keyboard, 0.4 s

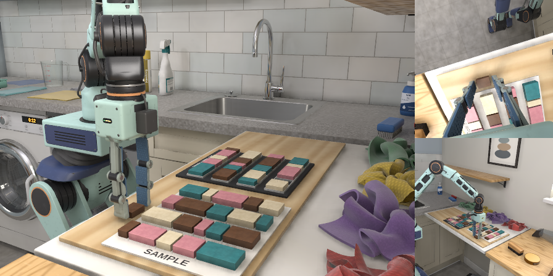R -133 289 650, 0 100 0, 50 0 87, 47. Base. Camera 325, 0 26 96, 100 0 0

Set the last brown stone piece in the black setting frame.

> f1 x17
